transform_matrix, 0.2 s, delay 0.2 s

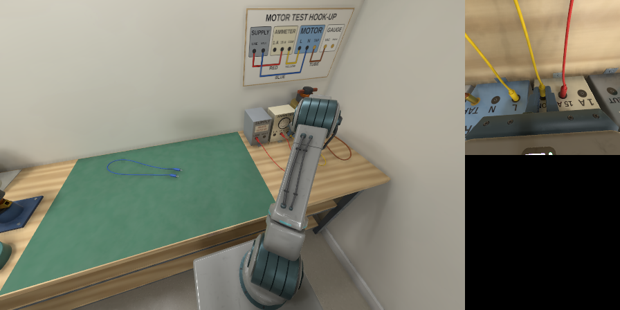R 615 -416 64, 50 0 -87, 1 100 0, 11. Base. Camera 1 126 609, 69 -21 -69, -29 -96 0
matrix: -0.868 0.006 0.497 0.615 0.005 1.000 -0.004 -0.416 -0.497 -0.001 -0.868 0.064; gripper: 0.011
base: 0.000 0.000 0.000

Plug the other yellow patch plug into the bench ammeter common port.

matrix: -0.866 0.007 0.501 0.629 0.005 1.000 -0.006 -0.416 -0.501 -0.003 -0.866 0.064; gripper: 0.000
